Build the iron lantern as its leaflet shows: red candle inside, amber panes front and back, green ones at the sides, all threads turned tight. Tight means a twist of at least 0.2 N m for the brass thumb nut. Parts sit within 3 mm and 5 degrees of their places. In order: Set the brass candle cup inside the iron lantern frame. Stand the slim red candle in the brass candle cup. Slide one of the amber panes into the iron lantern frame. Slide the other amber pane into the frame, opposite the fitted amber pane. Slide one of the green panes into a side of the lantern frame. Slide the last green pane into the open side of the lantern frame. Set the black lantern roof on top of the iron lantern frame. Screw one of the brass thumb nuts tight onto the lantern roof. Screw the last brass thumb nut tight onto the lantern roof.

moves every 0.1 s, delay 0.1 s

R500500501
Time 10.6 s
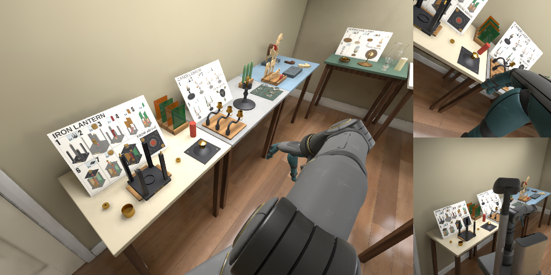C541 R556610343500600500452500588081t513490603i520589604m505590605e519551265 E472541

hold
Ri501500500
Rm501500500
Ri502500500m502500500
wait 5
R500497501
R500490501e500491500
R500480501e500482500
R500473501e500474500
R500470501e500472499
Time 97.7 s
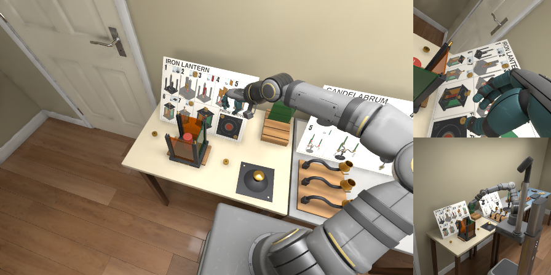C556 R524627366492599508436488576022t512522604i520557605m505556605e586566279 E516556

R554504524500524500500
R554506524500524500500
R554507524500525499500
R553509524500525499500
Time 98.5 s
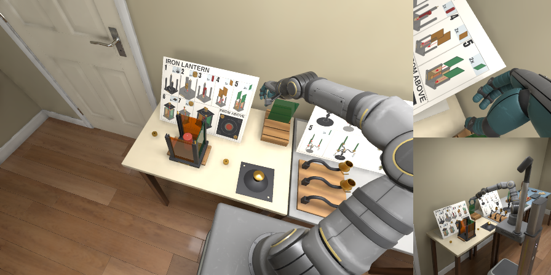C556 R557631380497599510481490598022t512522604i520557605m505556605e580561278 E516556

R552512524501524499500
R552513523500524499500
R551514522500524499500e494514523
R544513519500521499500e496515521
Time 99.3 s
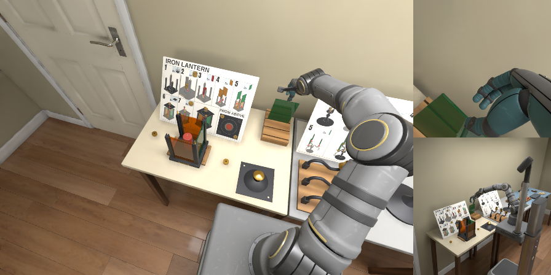C556 R586639394503599509529490595022t512522604i520557605m505556605e575567290 E516556

R501500500
hold
hold
R501506499501500501500
R501513499
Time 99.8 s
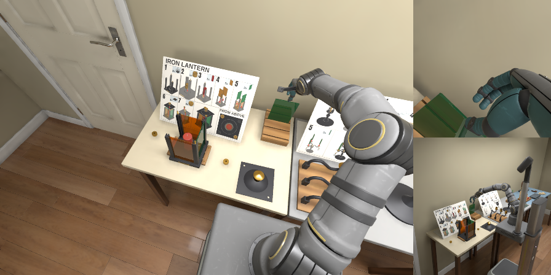C556 R587639394504599510529490595022t512522604i520557605m505556605e574567291 E516556

R501520499
R500523500
R500522500
R500519500
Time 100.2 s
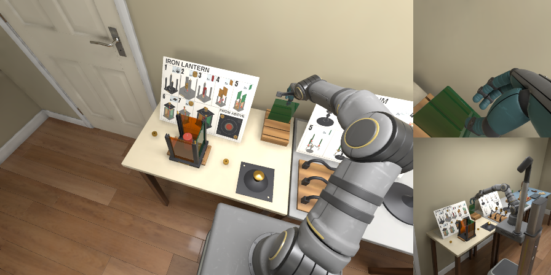C556 R587646394503599510530489595022t512522604i520557605m505556605e574569292 E516556

R501512499
R500506500
hold
Rt500503500i500497500m500497500
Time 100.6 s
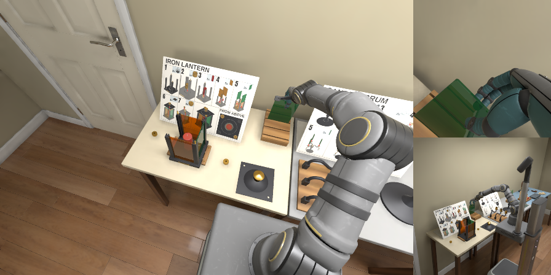C556 R587650394503599510529489595022t512522604i520557605m505556605e574570294 E516556

Rt500505500i500495500m500495500
Ri500495500m500495500
Rt500504500i500495500m500495500
Rt500504500i500495500m500495500
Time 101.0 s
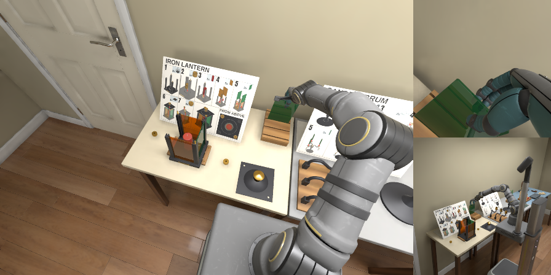C556 R587650394503599510529489595013t512526604i520552605m505552605e573570294 E516556

Rt500504500i500495500m500495500
Rt500504500i500494500m500495500
Rt500504500i500494500m500495500
Rt500505500i500495500m500495500
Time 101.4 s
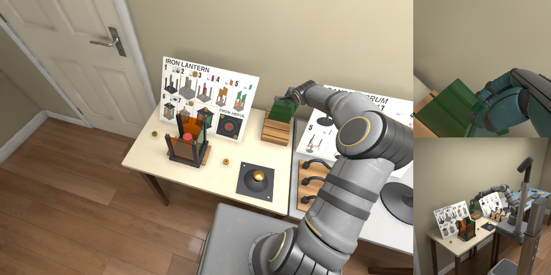C556 R587650394503599510530489595003t513531605i520546606m505546606e573570294 E516556

Rt501507498i499496498m500497498
Rt502519491i497491495m499492494
Rt504530483i496486492m499487491
Rt505532482i496485492m499485491
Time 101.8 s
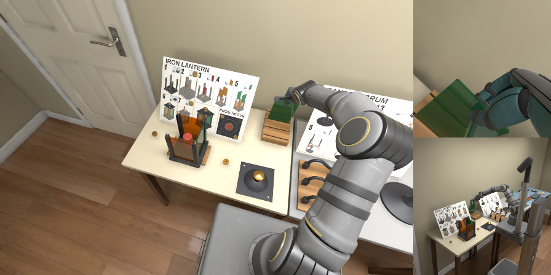C556 R587650394503599510530489595000t512533604i520544605m505544605e573570294 E516556

Rt505530483i497484492m499485491
Ri499483492
hold
Ri496484492
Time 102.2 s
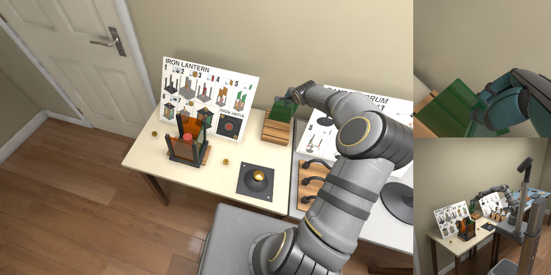C556 R587650394503599510530489595000t513534604i519544605m506544605e573570294 E516556

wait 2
R501492499
R501484499
R501468499500498500500
R499455499500494500500
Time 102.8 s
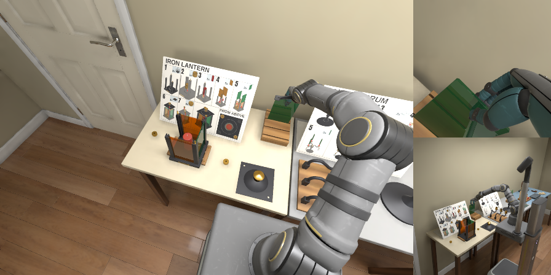C556 R587649394503599510530489595000t513533604i521544605m506544605e574569293 E516556

R495441498500488500500
R489434496500482501500
R476435493500478501500e517492477
R462442489500477501500e511491479
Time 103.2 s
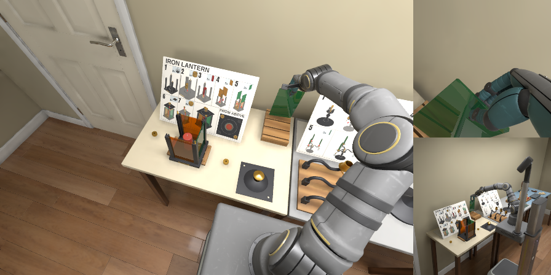C556 R585632394502599511520489597000t513533604i521544605m506544605e578566287 E516556

R449451485500476500500e505489481
R441459483500476500500e500489484
R436465482500476500500e498490487
R433471481500477500500e497492491
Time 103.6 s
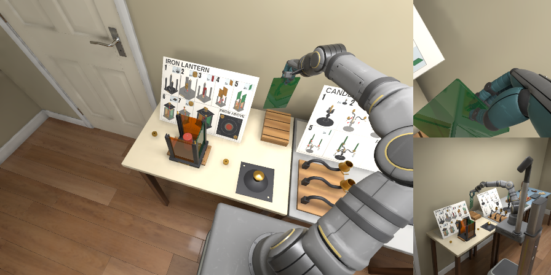C556 R571615390499599511494489599000t513533604i521544605m506544605e580563281 E516556

R432475481500477500500e496494494
R431479480500477501500
R431482480500476501500
R430484480500476501500
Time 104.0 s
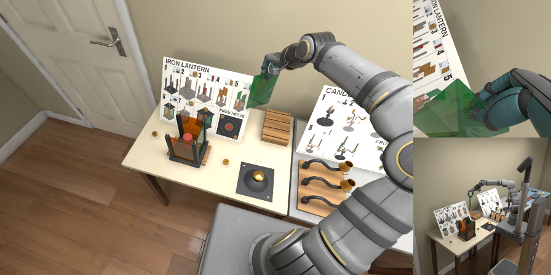C556 R549606383497599511468489594000t513533604i521544605m506544605e579561278 E516556

R430486480499476500500
R430488480499477500500
R429489480500477500500
R429491479500477501500
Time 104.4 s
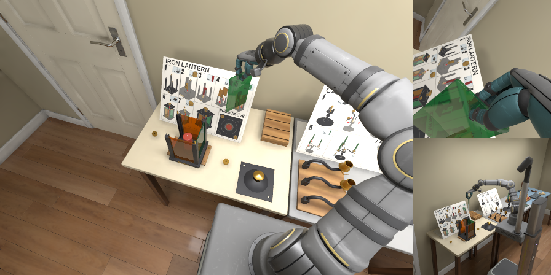C556 R526602377494599509444489582000t513533604i521544605m506544605e576560280 E516556

R429492479500476501500
R430493480500477501500e483511525
R430495480500477501500
R430497480500477501500
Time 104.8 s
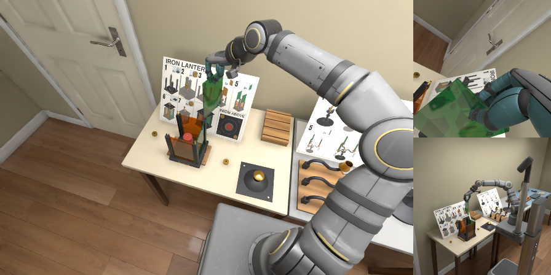C556 R503599370492599507425489565000t513533604i521544605m506544605e571562287 E516556

R429501480500477500500
R432504480500477500500
R442508483500480500500
R457510487500485501500
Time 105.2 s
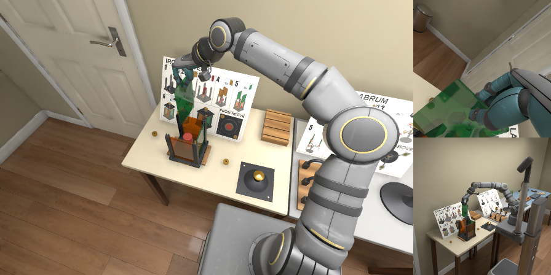C556 R480599364490599504411489544000t513533604i521544605m506544605e562566296 E516556

R475508492500490501500
R488504496
hold
hold
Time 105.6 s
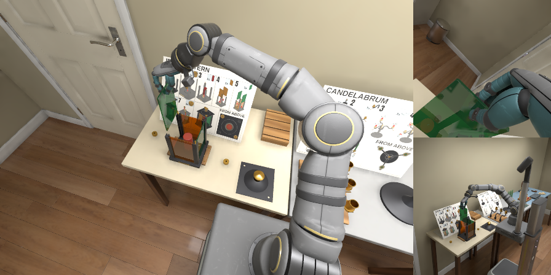C556 R468602360489599503405489530000t513534604i521544605m506544605e556570301 E516556

hold
R502502500501502500500
R502505500501503501500
R502511500501503501500
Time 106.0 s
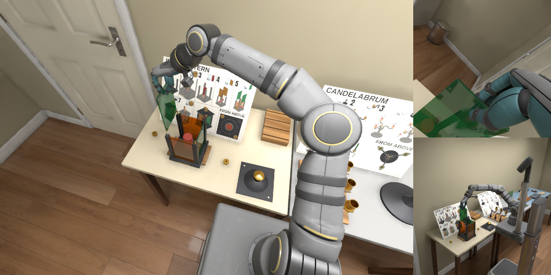C556 R468602360489599503405489530000t513534604i521544605m506544605e555570301 E516556

R502514500
R501512500
hold
hold
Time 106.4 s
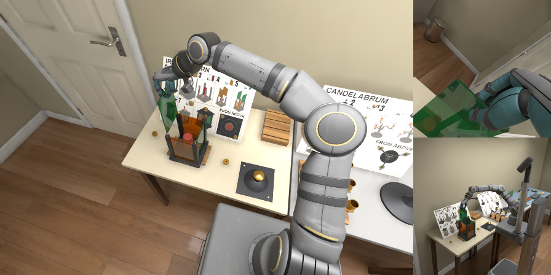C556 R468606361488599504406488533000t513534604i521544605m506544605e557570300 E516556

hold
hold
hold
R501500500
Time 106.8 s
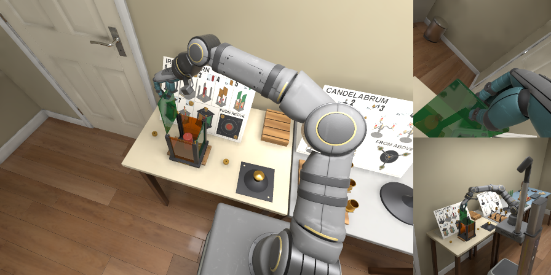C556 R468607361488599504406488533000t513534604i521544605m506544605e557570300 E516556

R501502500
R501504500
R501505500
R501505500
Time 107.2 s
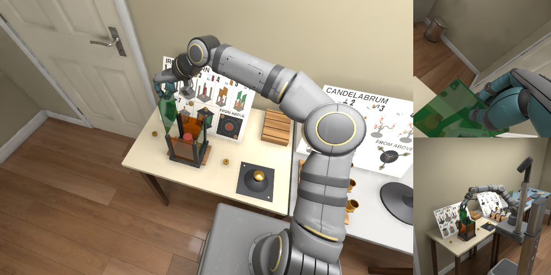C556 R468608361488599504406488533000t513534604i521544605m506544605e557570301 E516556

hold
R502502499
hold
hold
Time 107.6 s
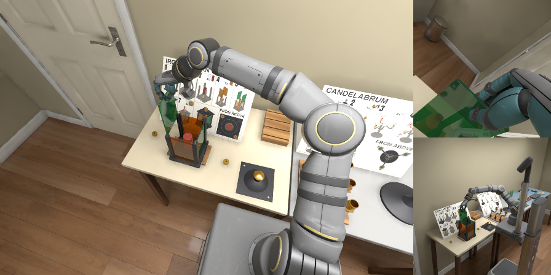C556 R468609361488599504406488533000t513534604i521544605m506544605e557571301 E516556

R501499500
hold
R501505500
R501517500
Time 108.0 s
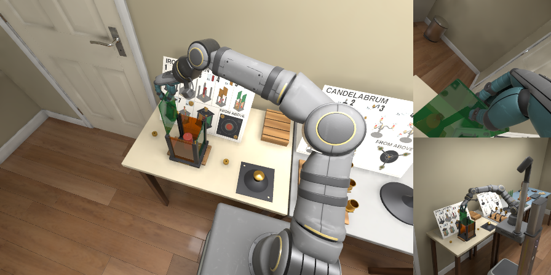C556 R468610361488599504406488533000t513534604i521544605m506544605e558571301 E516556

R501533500t505530483i495485493m498484490e505509506
R501547500e506514509
R501556500e506516510
R501561500e504518511
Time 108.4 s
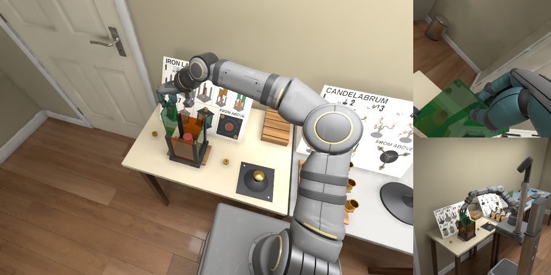C556 R468621361488599504406488533000t513533604i521543605m505544605e559573302 E516556

R501560499e502518511
R501555499501500500500e500518510
R501546499e499516509
R501535499
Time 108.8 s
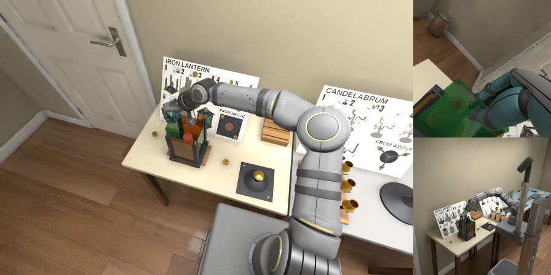C556 R468641361488599504406488533000t513533604i521543605m504544605e560579306 E516556

R501522499
R501511500
hold
Ri495485492m499485491
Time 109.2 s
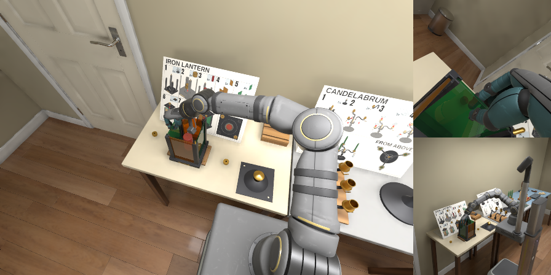C556 R468648361488599505406487533000t513533604i521543605m504544605e559583308 E516556

hold
hold
R501500500t502516493i499492497m499492496
Rt501500500i501499500m499500500
Rt500499500i501501500m499501500
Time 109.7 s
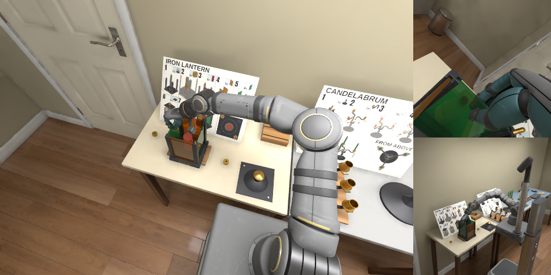C556 R468648361488599505406487533000t513533604i520544605m506544605e559583308 E516556

Rt500499500i500501500m500501500
Rt500499500i500502500m500502500
Rt500498500i500503500m500503500
Rt500494500i500508500m500506500
Ri500506500
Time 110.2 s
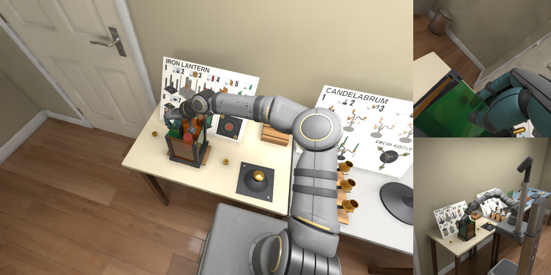C556 R468648361488599505406488533004t513530604i520547606m505547605e559583308 E516556

Rt500497500
hold
hold
hold
R501488500t500497501i500503500m500504500
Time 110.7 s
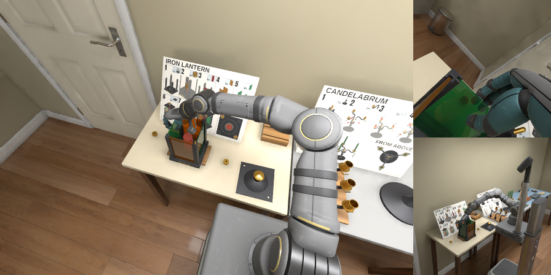C556 R468648361488599505406487533014t513526604i520553606m505552605e559583308 E516556

R502477499m500503500
R510468495500499499500t500492500i500508500m500508500
R521465490499498498500t500488500i500512500m500512500
R536470483499497498500t500484500i500516500m500516500
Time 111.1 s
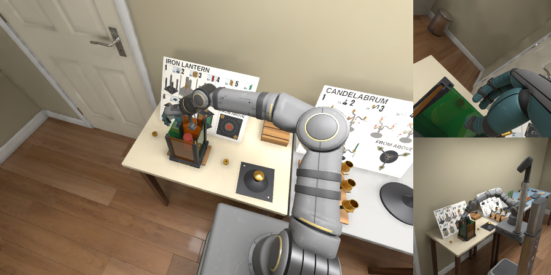C556 R469642360489599505406488532026t512521605i520558606m505558606e560580306 E516556

R549478477499496498500t500486500i500514500m500514500
R558488473499496498500
R562496471499496498500e552497468
R564502470499496498500
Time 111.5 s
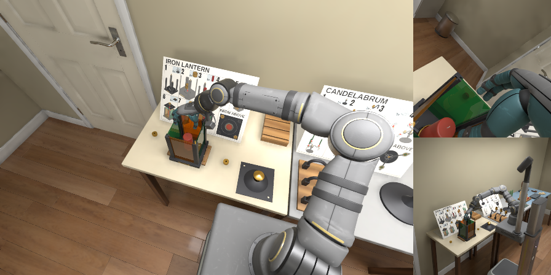C556 R484635353491600504405490529056t512505605i520574606m505574606e572575299 E516556

R564506470498496498500
R564510470498496497500
R563512470498496497500
R562515470499496497500
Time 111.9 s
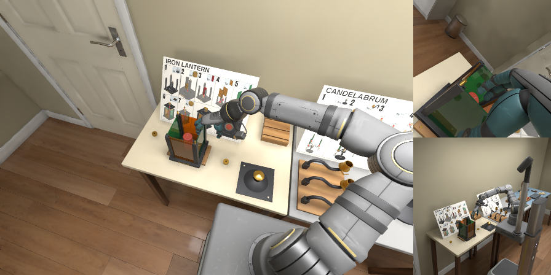C556 R505637343493600502403493525058t512504605i520574606m505574606e588576287 E516556

R562517470499495498500
R561519470499495498500
R560522471499495498500
R559525472499496497500e524521456
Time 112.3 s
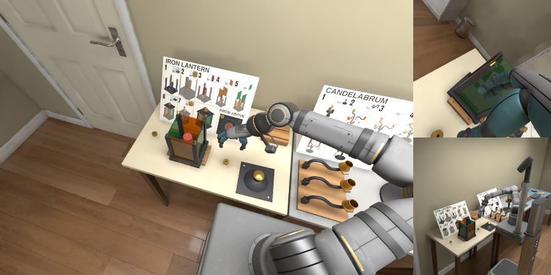C556 R525642334496600502402495520058t512504605i520574606m505574606e600580273 E516556

R557528473499496497500
R555533474499496497500
R550538476499496497500
R537538481499496498500
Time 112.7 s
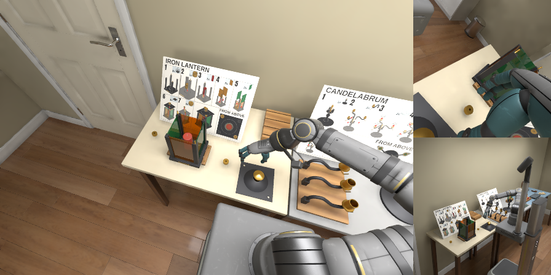C556 R543652325498600501401498516058t512504605i520574606m505574606e607586259 E516556

R524534488499497498500
R513523494
hold
hold
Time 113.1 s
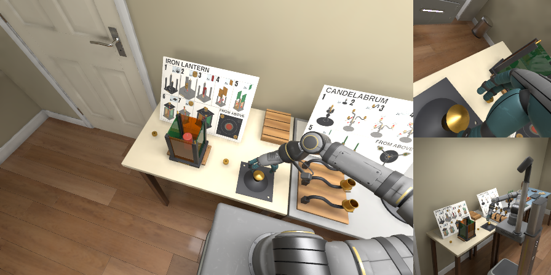C556 R551662321500600500401500513058t512504605i520574606m505574606e609591253 E516556

hold
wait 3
R499500501
hold
hold
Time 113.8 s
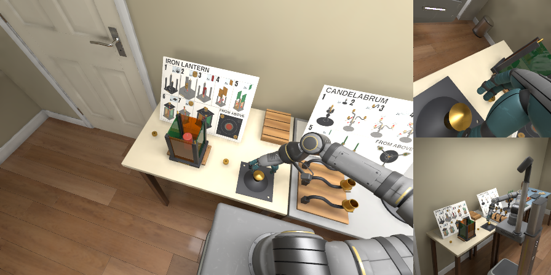C556 R552662321501600500401500513058t512504605i520574606m505574606e609591253 E516556

hold
R499508501
R499518501500500501500
R499528501
R499533501t500501500i500499500m500497500
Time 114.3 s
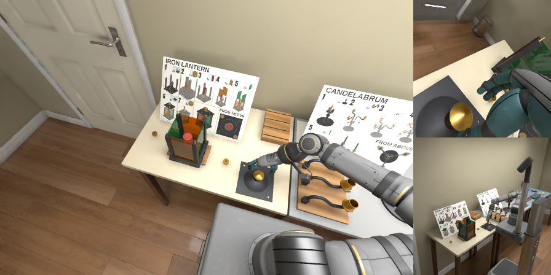C556 R551665321500600500401500513058t512504605i520574606m505574606e610592255 E516556

R499530500t500507500i500494500m500492500
R500525500t500510500i500490500m500493500
R500515500m500495500
Rt500503500m500496500
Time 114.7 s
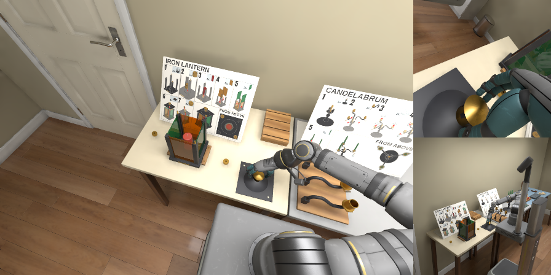C556 R551674321500600500401500513047t512510605i520569606m505568606e610596258 E516556

R500502500m500498499
Rt501509499i499494499m500494499
Rt500504500i500493500m500495500
Rt500508500i500494500m500491501
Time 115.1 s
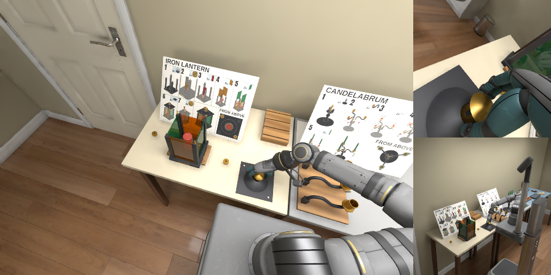C556 R551676321500600500401500513039t513513605i520564606m505565605e610597258 E516556

Rt500504500i500495500m500496500
Rt500499500i500496500m500495500
Rt501512497i499493498m500495498
Rt502525492i498488496m500489496
Rt504534486i498484494m499486493
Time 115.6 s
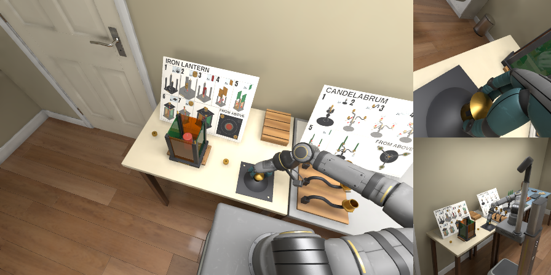C556 R551676321500600500401500513024t513520604i520556605m505557605e610597258 E516556

Rt503531487
Rt503531487i498483494m499485493
Rt503529488m500486494
Rt503527490m500487495
Rt502525491i497485495m500488495
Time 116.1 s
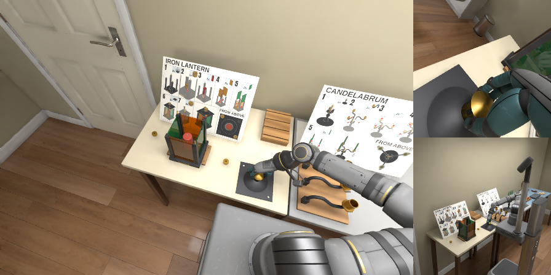C556 R551676321499600500401499513022t513522604i521557605m504556605e610597258 E516556

Rt502523492i497486496m500489496
Rt502521493i497487496m500490496
R500496500t502520494m500491497
R500488500t502519495i498488497
R499475501t502518495e499490493
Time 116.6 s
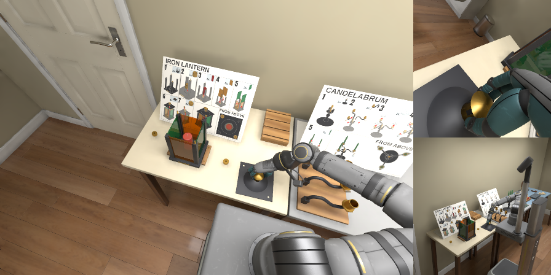C556 R551676321499600500401499513023t513522604i521557605m505556605e610597258 E516556

R497460502m500491497e498486491
R493448504500501500500m500492497
R488439507
R480437510
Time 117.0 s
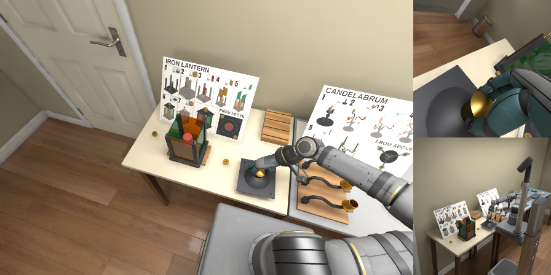C556 R550666322500600500401500513023t513521604i521557606m505556605e610593256 E516556

R474438514500501500500
R466442517
R460447520500502501500
R455453523
